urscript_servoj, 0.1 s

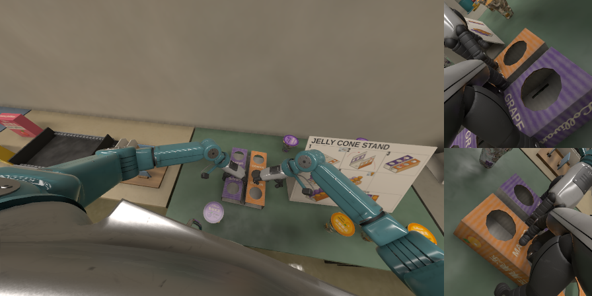R joints 41 24 -58 84 68 -69 -56, 409 -74 65, 2 -11 -99, -12 99 -11, 42, tips 15 8 118, 15 86 118, 6 44 74. L joints 41 30 -69 86 72 -47 -44, 394 63 34, 1 -1 -100, -11 99 -1, 55, tips 15 1 125, 15 -94 126, 6 -45 72. Torso joints 398. Base. Head 19 53. Camera 108 24 666, 56 20 -80, 33 -94 0
servoj([0.7164, 0.4211, -1.0140, 1.4592, 1.1867, -1.2009, -0.9700]) # right
rq_move(144) # right
set_thumb([0.015, 0.008, 0.118]) # right
set_index([0.015, 0.086, 0.118]) # right
set_middle([0.006, 0.044, 0.074]) # right
servoj([0.7073, 0.5300, -1.2060, 1.5041, 1.2479, -0.8224, -0.7655]) # left
rq_move(109) # left
set_thumb([0.015, 0.001, 0.125]) # left
set_index([0.015, -0.094, 0.126]) # left
set_middle([0.006, -0.045, 0.072]) # left
set_torso([0.398])
set_base([0.000, 0.000, 0.0000])
set_head([0.3384, 0.9318])

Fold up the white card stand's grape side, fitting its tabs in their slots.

servoj([0.7176, 0.4089, -1.0302, 1.4379, 1.1645, -1.2023, -0.9645]) # right
rq_move(130) # right
set_index([0.014, 0.096, 0.120]) # right
set_middle([0.006, 0.044, 0.075]) # right
servoj([0.7073, 0.5227, -1.2106, 1.4801, 1.2506, -0.8278, -0.7729]) # left
rq_move(149) # left
set_thumb([0.016, -0.031, 0.124]) # left
set_index([0.016, -0.064, 0.126]) # left
set_middle([0.006, -0.044, 0.070]) # left
set_base([0.000, 0.000, 0.0001])
